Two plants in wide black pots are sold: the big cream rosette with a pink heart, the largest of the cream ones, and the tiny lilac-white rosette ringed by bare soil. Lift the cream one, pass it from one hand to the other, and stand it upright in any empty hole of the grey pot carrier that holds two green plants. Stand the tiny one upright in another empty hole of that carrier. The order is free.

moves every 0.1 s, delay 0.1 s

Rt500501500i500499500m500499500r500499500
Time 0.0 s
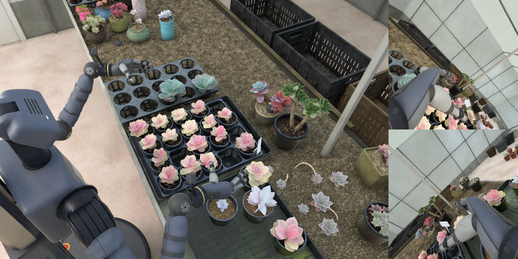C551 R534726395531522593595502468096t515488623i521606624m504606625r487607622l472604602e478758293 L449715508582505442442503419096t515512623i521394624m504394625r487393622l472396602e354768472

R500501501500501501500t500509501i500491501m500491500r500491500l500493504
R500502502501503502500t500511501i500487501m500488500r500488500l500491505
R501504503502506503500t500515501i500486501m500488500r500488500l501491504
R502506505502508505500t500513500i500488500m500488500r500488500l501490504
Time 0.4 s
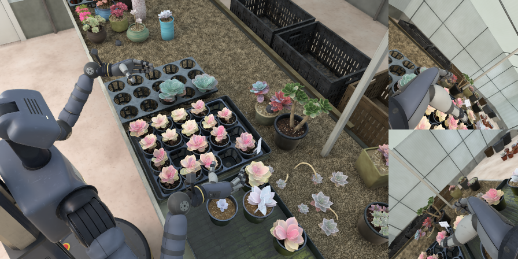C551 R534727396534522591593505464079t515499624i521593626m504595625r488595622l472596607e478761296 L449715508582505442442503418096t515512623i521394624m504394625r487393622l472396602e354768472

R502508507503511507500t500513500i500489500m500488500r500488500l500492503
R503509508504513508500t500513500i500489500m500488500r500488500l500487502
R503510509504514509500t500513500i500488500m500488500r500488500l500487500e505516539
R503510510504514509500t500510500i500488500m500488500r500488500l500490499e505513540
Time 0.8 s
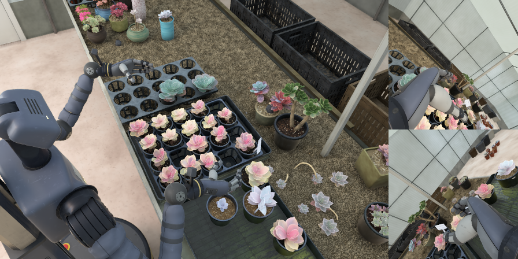C551 R536731399548522585584518448049t515515624i521578626m504580625r488580622l473581610e479768311 L449715508582505442442503418096t515512623i521394624m504394625r487393622l472396602e354768472

R502510510504514509500t500509500i500487500m500488500r500488500l500491499e502512541
R503510509504514510500t500509500i500489500m500488500r500488500l500488500e500510541
R503510509503514510500t500509500i500494500m500495500r500495500l500494500e500507541
R503510510503514509500t500503500i500496500m500495500r500495500l500495500e499505539
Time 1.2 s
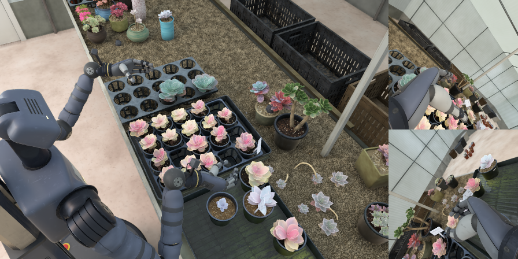C551 R537736402562526574567532433024t515526625i521565626m504567625r488567622l472569609e480773329 L449715508582505442442503418096t515512623i521394624m504394625r487393622l472396602e354768472

R503510510504515509500t500504500m500497500l500497500e495505541
R503510509504515509500t500504499i500496499m500497499e489507545
R503510510504514509500t501513497i500493498m500496499e485506546
R503509510504514509500t500501500i500501500m500499500e487501543
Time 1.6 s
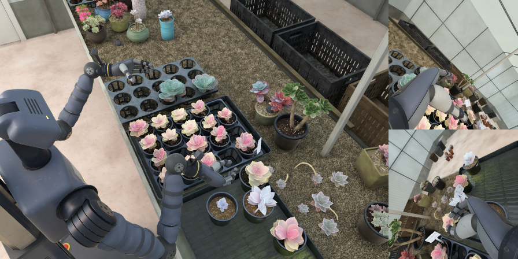C551 R539741406573531561546544423014t515533624i521560625m504563625r488564622l472566609e475775348 L449715508582505442442503418096t515512623i521394624m504394625r487393622l472396602e354768472

R504509510504514509500e489497540
R504510510504514509500e491495537
R504510509504515509500m500501500
R504509509504515509500
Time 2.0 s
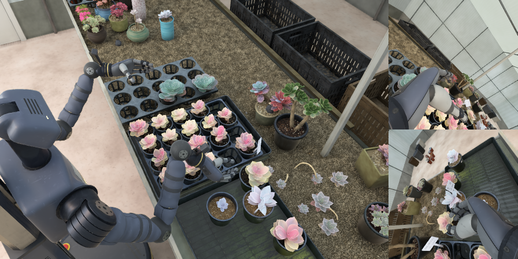C551 R541745410579537549525553419017t515531624i521563625m504563625r488564622l472566609e472774360 L449715508582505442442503418096t515512623i521394624m504394625r487393622l472396602e354768472

R504509510504514509500
R504509510504514509500e494488530
R504510509504514509500e489487534
R504510509504514510500e487485534
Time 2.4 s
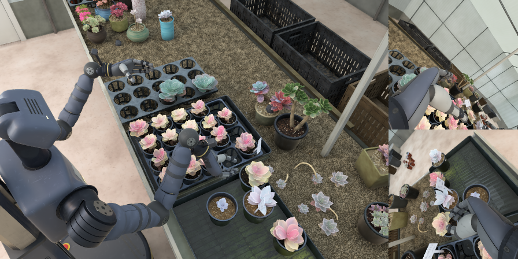C551 R543749413582546533499560420018t515531624i521563626m504563625r488564622l472566609e470770373 L449715508582505442442503418096t515512623i521394624m504394625r487393622l472396602e354768472

R504512509504514509500e490484530
R505516507504514509500e493485524
R505519505503513508500e496487518
R504519503503512507500
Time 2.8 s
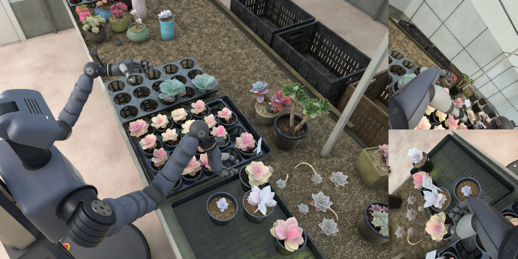C551 R545757416580557517471562427018t515531624i521563626m504563625r488564622l472566609e465762388 L449715508582505442442503418096t515512623i521394624m504394625r487393622l472396602e354768472

R503516501503509506500
R502512500502506504500
R501506500501503502500
R501502500
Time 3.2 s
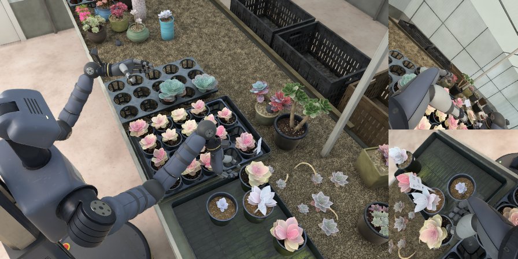C551 R546762416578562510460562432018t515531624i521563626m504563625r488564622l472566609e465759390 L449715508582505442442503418096t515512623i521394624m504394625r487393622l472396602e354768472

hold
R500500500
hold
R500503500
R502508499e503504494
R504517498e507508487
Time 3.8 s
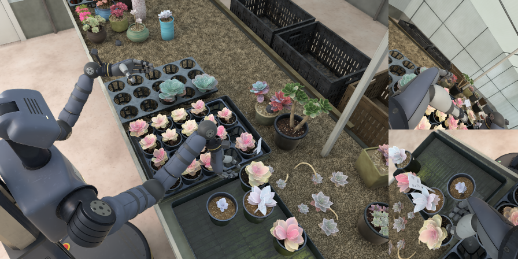C551 R546764417578562511460562432018t515531624i521563626m504563625r488564622l472566609e466760389 L449715508582505442442503419096t515512623i521394624m504394625r487393622l472396602e354768472

R506525497e509511482
R508531497e506510484
R510533498e498507493
R511529498e494503500
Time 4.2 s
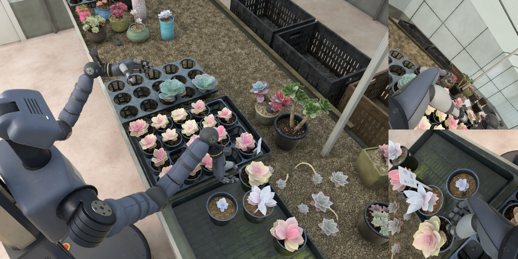C551 R549775415578562510460562432018t515531624i521563626m504563625r488564622l472566609e468764383 L449715508582505442442503419096t515512623i521394624m504394625r487393622l472396602e354768472

R512524498e496500503
R513518498e499498504
R512515498t500501500i500499500m500499500r500499500e500497504
R510512499t500505500i500494500m500495500r500495500l500495500e501497504
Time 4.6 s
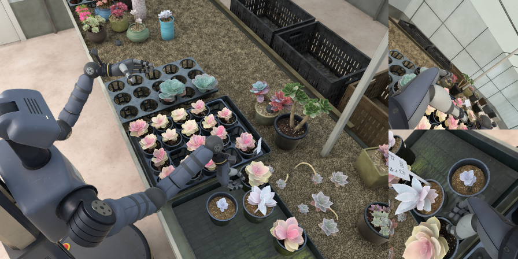C551 R555785415578562511460562432018t515531624i521563626m504563625r488564622l472566609e467763385 L449715508582505442442503418096t515512623i521394624m504394625r487393622l472396602e354768472

R508510499r500495500e501497503
R505506499t500505500i500494500m500495500r500494500l500495500e501498502
R502503499t500499500i500494500m500495500r500494500l500495500
Rt500499500i500494500m500495500r500494500l500495500
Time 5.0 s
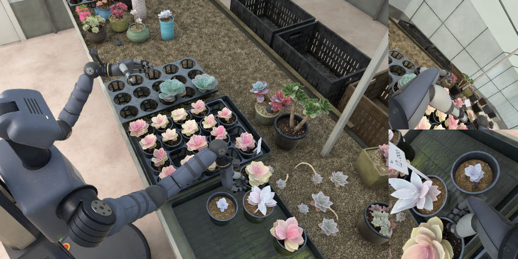C551 R558788414578562511460562432009t515534625i521557626m504558625r488558622l472560609e467763386 L448715508582505442442503418096t515512623i521394624m504394625r487393622l472396602e354768472

Ri500494500m500495500r500494500l500495500
Rm500495500l500495500
R500500500t501522493i499490496m500496498r500495500l500494500
Rt504539482i498483491m501493495
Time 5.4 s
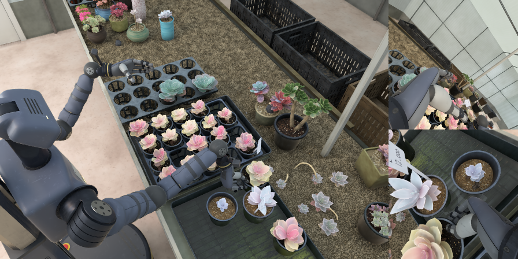C551 R558789414578562511460562432007t516530625i521551626m504553626r487551622l472554609e467763386 L449715508582505442442503418096t515512623i521394624m504394625r487393622l472396602e354768472

Rt506548472i498478487m501490493
Rt505543475i497476486m501486492r501493496
Rt504541476i496474485m501484491r502491495l501499500
Rt504539477i497473485
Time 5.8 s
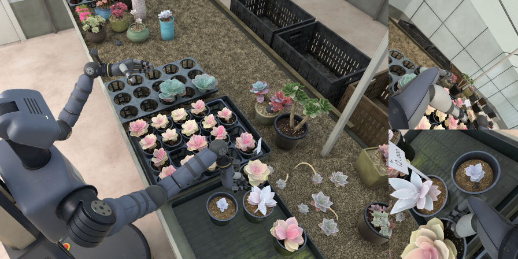C551 R558789414578562510460562432001t517538623i521553626m504556626r487550622l472550609e467763386 L449715508582505442442503419096t515512623i521394624m504394625r487393622l472396602e354768472

R500497500
R499492498501498500500e501503496
R498482496501495499500e504506490
R498472494501493499500e509507484
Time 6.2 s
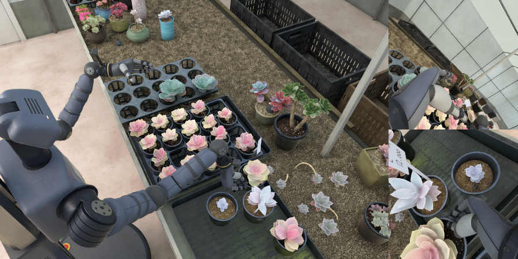C551 R557787414577563512461561431001t517538623i521553626m501554625r488549622l473549609e468764384 L449715508582505442442503418096t515512623i521394624m504394625r487393622l472396602e354768472

R496466493501492499500e513506481
R495467492501492499500e513505481
R496473494501493499500t503539478i497472485e509503487
R497480496501495499500
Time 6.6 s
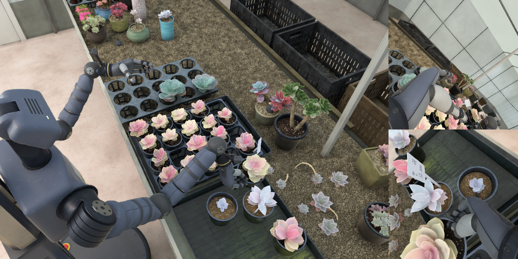C551 R556775411575563521469561427001t517538623i521553626m501554625r488549622l473549609e473765377 L449715508581505442442503419096t515512623i521394624m504394625r487393622l472396602e354768472

R498488498
R499494499
Rm504484491
hold
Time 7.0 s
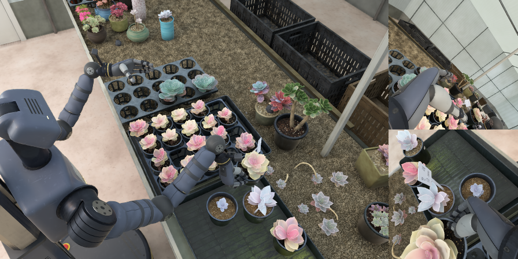C551 R555771411574563523472561426001t516538623i521552626m501554625r488549622l473549609e474765377 L449715508582505442442503419096t515512623i521394624m504394625r487393622l472396602e354768472

hold
R499498500502500498500t503539478i497474485m499486492
R499497500 L499499500
R499493500e500496499 L499495499e500495500
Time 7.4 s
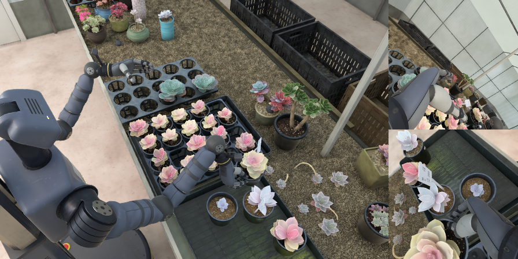C551 R555771411575562524472562426001t516537623i521552626m509554625r487551622l473549609e474766376 L449715508582505442442503419096t515512623i521394624m504394625r487393622l472396602e354768472

R499486500e500488500 L499488499e500488500
R499479499e500482500 L499481499e500482500
R498474499e501479501 L499475500e501478502
R499473500m496486493r502489494e501478501 L499474500e501477503
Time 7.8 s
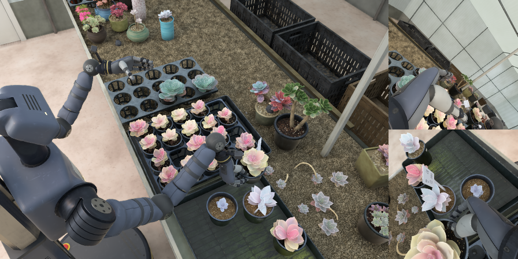C551 R555764411575562524472562426000t516537623i521551626m509554625r487551623l473549609e474758376 L449709508582505442442503419096t515512623i521394624m504394625r487393622l472396602e354761473

R499476500e500479501 L499478500e500479501
R499478499e500480500 L499479499e500480500
R499479499e500480500 L499480499e500480500
R499478500e500480500 L499479499e500480500
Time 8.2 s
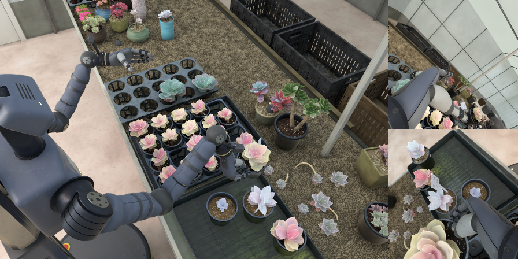C551 R555755411575562524472562426001t515537623i521552626m505555625r487551622l473549609e474749377 L449699508582505442442503419096t515512623i521394624m504394625r487393622l472396602e354752473

R499479500e499480500 L499480500e500480499
R499478500e499479500 L499479500e500479500
R499480499e499480499 L499482500e499480498
R499485499t505538479m500485492e498483499 L499487499e499484496
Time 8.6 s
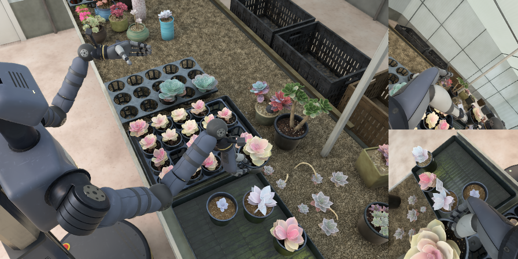C551 R555746411575562524472562426001t515538623i521552626m505555625r487551622l473549609e474740376 L449690508582505442442503419096t515512623i521394624m504394625r487393622l472396602e354743473

R499492499
hold
hold
hold
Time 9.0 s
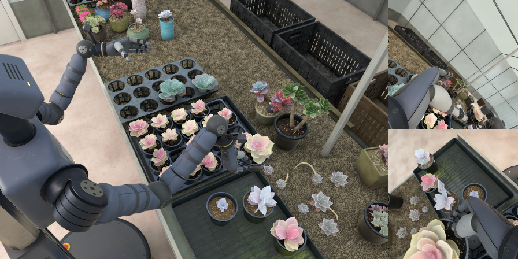C551 R555744410575562524472562426001t515537623i521552626m503555625r488551622l473549609e474738376 L449688508582505442442503418096t515512623i521394624m504394625r487393622l472396602e354741472

hold
R496497502501498499500 L501500496499499501500t500496501i500504501m500504500r500504500l500503502
R492497505501495499500 L504504493498498502500t500489501i500512501m500512500r500512500l500509505
R487497508501492500500e497505494 L508509489496496505500i500513501m500512500r500512500
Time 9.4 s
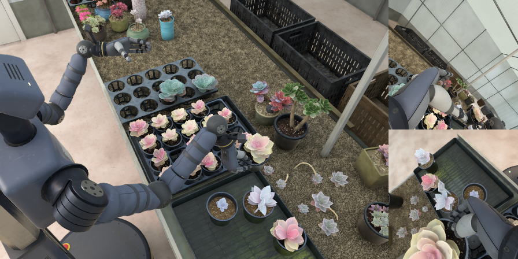C551 R555743411575562525474562426001t515537623i521552626m503555625r488551622l473549609e473739376 L450688507582506443443501418096t515510624i521397625m504396625r488396622l472397603e354741472

R483496511501489500500e497506492 L511513485494494507500t500487500i500512500m500512500r500512500l501509504
R479495514500486499500 L515516480492492508500t500488500i500511500m500512500r500512500l501510503
R476495516500483499500 L517518477491491509500t500487500i500511500m500512500r500512500l501510502
R475495518500482500500 L518520477491491510500t500486500i500511500m500512500r500512500l500512501
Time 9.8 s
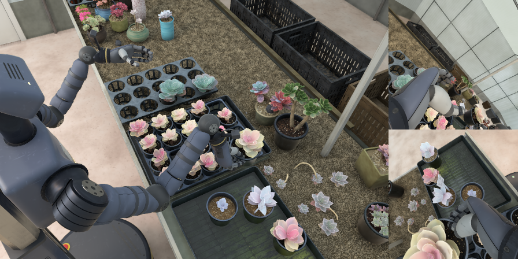C551 R547743417568562538488561422001t515537623i521552626m503555625r488551622l473549609e470742373 L456695500587509451452487413066t515494624i521414626m504412625r488412622l473410609e355744468

R475494518500483500500e496506494 L519520477491491511500t500488500i500511500m500512500r500512500l500512500
R475495518501483500500e498505493 L520519476491491511500t500490500i500512500m500512500r500512500l500512500
R476496517501483500500e496504496 L520519476491490510500t500491500i500513500m500512500r500512500l500512500
R476495518500483500500e494503499 L519519476491490510500t500491500i500508500m500511500r500511500l500510500
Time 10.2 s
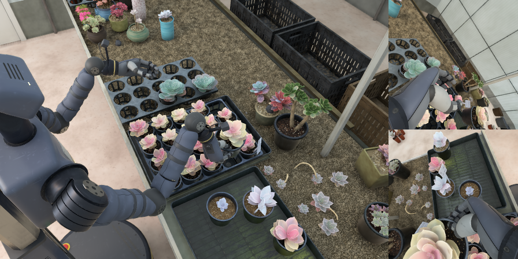C551 R536741426556563553508560420001t515537623i521552626m503555625r488551622l473549609e468744371 L465704491591517461468468411037t515480624i521428626m504427625r488427622l473426609e364748462

R475494519500482500500t505538480m502484491e495502500 L519519476491491511500t500491500i500506500m500505500r500505500l500505500
R475495519501482500500e495502500 L519519476491491511500t500497500i500503500m500504500r500504500l500503500
R476496518501483500500e497502500 L519520476491491510500t500497500e521497497
R479495515501485500500e503500498 L520519476491491510500t500494498i500505498m500503499e516492508
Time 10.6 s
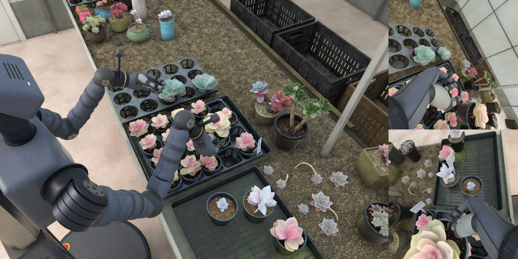C551 R524740435540564565529559424001t516537623i521552626m506555625r488551622l473549609e466745371 L473713480592527471487452413021t515472625i521436626m504436626r488435622l473433609e375749458

R482495513501487500500e508498496 L519519477491490511500t500498500i500501500m500501500e518489512
R488497509501491501500e507498497 L520519477491491511500e522487510
R492498506501494501500 L520519477491491510500e523487509
L517517480492492509500e522488506
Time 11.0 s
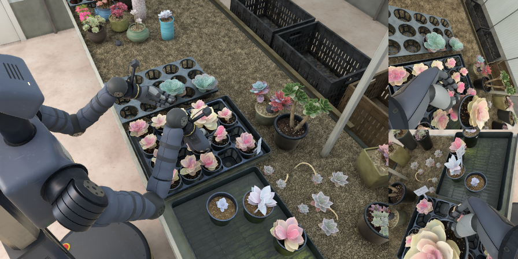C551 R518739440529565570540558429001t516537623i521552626m506554625r488551622l473549609e468745370 L481721472591536479505442419017t515469624i521437625m504437625r488436622l473434609e381745461

R498497500 L513514484494494508500e519489503
L510509488495496506500e515493500
R499498499501500501500t504537480r502489494 L506506492497497503500e511497497
L503503495
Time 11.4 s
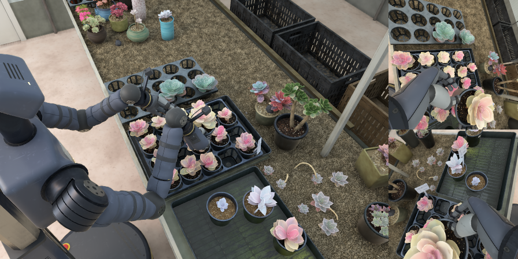C551 R517739441527565571542558430001t516537623i521552626m506555625r488551622l473549609e468745370 L488728465588545485521435427018t515470624i521437626m504437625r488436622l473434609e390741462

L500501498499500501500
hold
L499499500500500500500
hold
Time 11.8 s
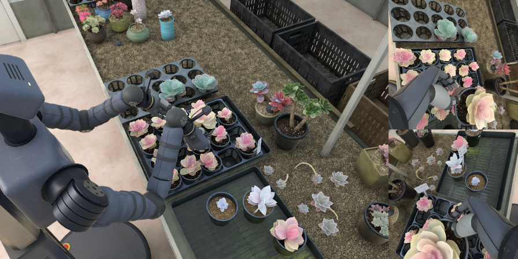C551 R517739441527566571542558430001t516537623i521552626m506554625r488551622l473549609e468745370 L488729464587546485522434428018t515470624i521437626m504437625r488436622l473434609e391741462

hold
hold
R499497499
hold
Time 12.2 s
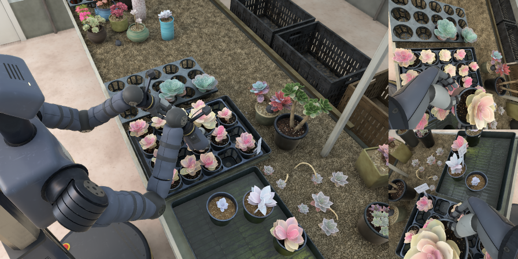C551 R517739441527565571542558430001t516537623i521552626m506554625r488551622l473549609e468745370 L488729464588546485522435428018t515470624i521437626m504437625r488436622l473434609e391741462

hold
hold
L500500498500498500500
L501501497501496500500
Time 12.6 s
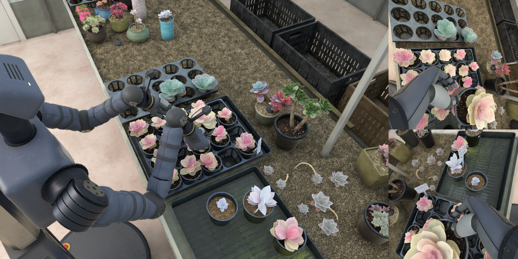C551 R517739441527565571542558430001t516537623i521552626m506554625r488551622l473549609e468745370 L488729464588546485522435428018t515470624i521437626m504437625r488436622l473434609e391741461

L503503494502494501500
R499498499 L505504492502492501500
Rt505537480r502488493 L506504491502491501500
L506505492502491501500
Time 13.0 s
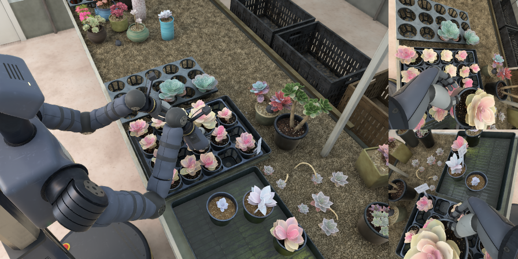C551 R517739441527565571542558430001t516537623i521552626m506554625r488551622l473549609e468745370 L490731462588547495530437429018t515470624i521437626m504437625r488436622l473434609e395741457

L508508495502492501500
Rr500490494 L511510498502494501500
L513511501
L512510503t500496500i500505500m500505500r500505500l500504500
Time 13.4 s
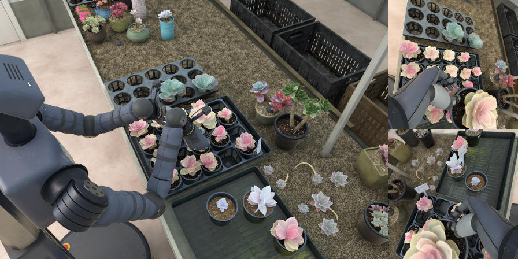C551 R517739441527565571542558430001t516537623i521552626m506554625r489551621l473549609e468745370 L495734461587549506539439431018t515470624i521437626m504437625r488436622l473434609e399741454

L510509503t500495500i500506500l500505500e502497501
L507507502t500500499i500507500m500506500r500505500l500505500
L503503501t500502500i500507500m500506500r500506500l500505500
L501501500i500507500m500501500r500505500l500505500
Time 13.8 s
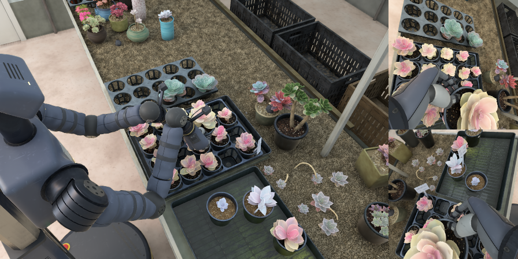C551 R517739441527566570542558430001t516537623i521552626m507555625r489551621l473549609e468745370 L499738462587549506539439431010t515468624i521443626m504442626r488442622l472439609e400740454

Lt500492498i500505498m500502499r500507500l500508500
hold
Rt506537481m499483490 Lt500489498i499504498m500503499r500505500l500505500
Li499506497m500505498
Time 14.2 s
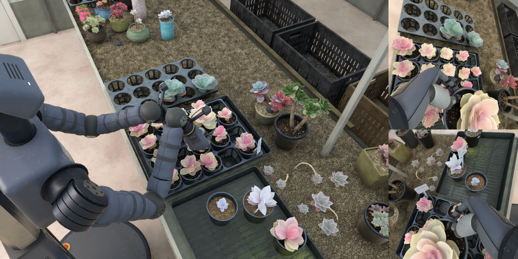C551 R517739441527566570542558430001t516537623i521552626m507555625r489550621l473549609e468745370 L499738462587549506539439431008t515467624i521446626m504443625r487449622l472447609e400740454

Lt501490498i499507497r500502499
Rt507537480m502485492 Lt501489497i500508497m500507498r501504498l500501500
Lt501487496i500508497m500507497
hold
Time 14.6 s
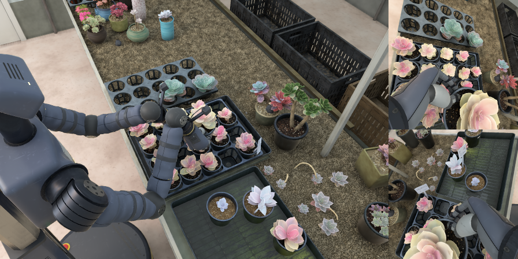C551 R517739441527566570542558430001t515537624i521551625m502554625r489550621l473549609e468745370 L499738462587549506539440431007t515466624i521446625m504443626r487450622l472449609e400740454

Lt501485496i499509497m501507497r500502499
Lt501484495
hold
Lt500483494i499511496m500509496r501503499
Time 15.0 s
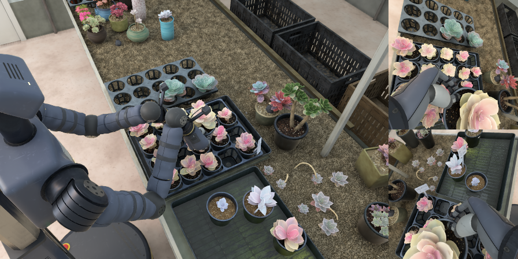C551 R517739441527566570542558430001t515537624i521551625m502554625r489550621l473549609e468745370 L499738462587549506539440430006t516466624i521446626m504443626r487450622l472449609e400740454

Lt500482494i499512495
Lt501481493
Lt501480492m501510495
hold
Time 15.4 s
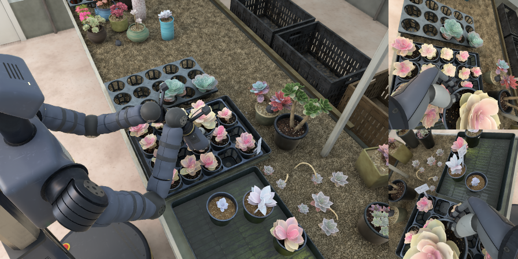C551 R517739441527566570542558430001t515537624i521551625m502554625r489550621l473549609e468745370 L499739462587549506539440430005t516465624i521447626m503443626r488450622l472449609e400740454

Lt501478491i499513494r501504498
hold
Lt501476491i498514494m501511495
hold
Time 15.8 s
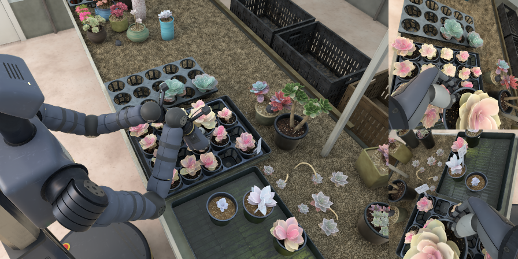C551 R517739441527565571542558430001t515537624i521551625m502554625r489550621l473549609e468745370 L499739462587550506540440430005t516465624i522447625m504443626r488450622l472449609e400739454

Ri497474485r501492495 Lt501474489i498515493
hold
Lt502473488i500517492m500512494
Re512497494
